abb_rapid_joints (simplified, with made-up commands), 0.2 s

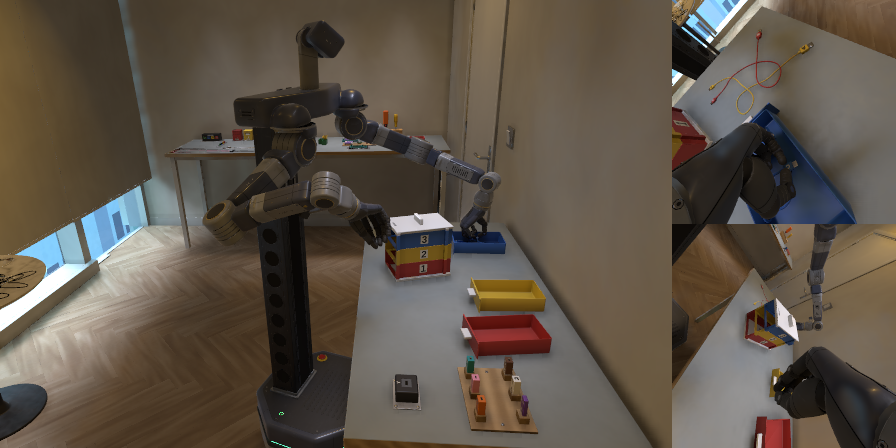R joints 101 61 -77 108 110 -86 -94, 359 -308 1093, 42 13 -90, -4 99 13, 0, tips 15 42 124, 21 51 126, 5 50 125, -12 51 122, -28 53 109. L joints 36 66 -90 44 75 -87 -161, 541 335 867, 37 9 -92, 92 13 38, 1, tips 18 -34 107, 19 -55 108, 6 -45 63, -10 -43 56, -22 -42 51. Torso joints 689. Base. Camera 724 -1329 1570, -39 84 -36, 91 41 -4
T_ROB_R: MoveAbsJ [101.5,61.3,-77.0,108.4,110.5,-86.4,-93.6], v10, fine, tool0;
T_ROB_R: g_MoveTo 0.0;
T_ROB_R: Set_thumb [14.7,41.7,123.7];
T_ROB_R: Set_index [21.5,51.4,125.7];
T_ROB_R: Set_middle [4.6,49.6,125.1];
T_ROB_R: Set_ring [-12.3,51.2,121.9];
T_ROB_R: Set_little [-28.0,53.2,108.9];
T_ROB_L: MoveAbsJ [36.2,65.5,-89.9,43.8,75.4,-87.0,-161.0], v10, fine, tool0;
T_ROB_L: g_MoveTo 1.4;
T_ROB_L: Set_thumb [17.8,-33.7,107.0];
T_ROB_L: Set_index [18.6,-55.0,108.5];
T_ROB_L: Set_middle [6.4,-45.1,62.6];
T_ROB_L: Set_ring [-9.9,-43.1,55.9];
T_ROB_L: Set_little [-21.8,-41.7,50.6];
Set_torso [689.4];
Set_base [0.0,0.0,0.0];

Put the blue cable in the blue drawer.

T_ROB_R: Set_thumb [15.6,44.3,122.9];
T_ROB_R: Set_index [20.7,48.1,124.5];
T_ROB_R: Set_middle [4.6,48.9,124.7];
T_ROB_R: Set_ring [-12.3,51.3,121.9];
T_ROB_R: Set_little [-27.9,54.0,108.9];
T_ROB_L: g_MoveTo 0.0;
T_ROB_L: Set_thumb [17.8,-32.7,107.0];
T_ROB_L: Set_index [18.6,-55.0,107.5];
T_ROB_L: Set_middle [6.4,-45.2,62.5];
T_ROB_L: Set_ring [-10.0,-43.2,55.8];
T_ROB_L: Set_little [-21.4,-41.8,50.4];
Set_base [0.0,-0.1,0.0];
